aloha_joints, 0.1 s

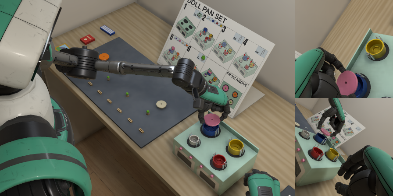R joints 23 22 -1 83 84 -74 -70, 538 -172 136, 21 46 -87, 36 79 50, 12, tips 15 33 124, 21 60 125, 4 61 125, -12 61 122, -28 63 109. L joints 43 26 -45 96 24 -74 35, 561 84 136, 0 -1 -100, -98 18 -1, 31, tips 15 -14 124, 15 -75 125, 7 -45 64, -10 -41 58, -22 -42 52. Torso joints 291. Base. Camera 99 -584 1029, 24 66 -71, 94 -34 0
[0.744, 0.457, -0.783, 1.682, 0.427, -1.298, 0.607, 0.33, 0.015, -0.014, 0.124, 0.015, -0.075, 0.125, 0.007, -0.045, 0.064, -0.010, -0.041, 0.058, -0.022, -0.042, 0.052, 0.404, 0.384, -0.025, 1.444, 1.460, -1.292, -1.220, 0.13, 0.015, 0.033, 0.124, 0.021, 0.060, 0.125, 0.004, 0.061, 0.125, -0.012, 0.061, 0.122, -0.028, 0.063, 0.109, 0.291, 0.000, 0.000, 0.000]

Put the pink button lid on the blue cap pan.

[0.737, 0.457, -0.785, 1.679, 0.421, -1.287, 0.608, 0.17, 0.016, -0.023, 0.124, 0.016, -0.067, 0.124, 0.007, -0.045, 0.064, -0.010, -0.041, 0.058, -0.022, -0.042, 0.052, 0.404, 0.384, -0.025, 1.443, 1.461, -1.292, -1.220, 0.13, 0.015, 0.033, 0.124, 0.021, 0.060, 0.125, 0.004, 0.061, 0.125, -0.013, 0.061, 0.122, -0.028, 0.063, 0.109, 0.291, 0.000, 0.000, 0.000]
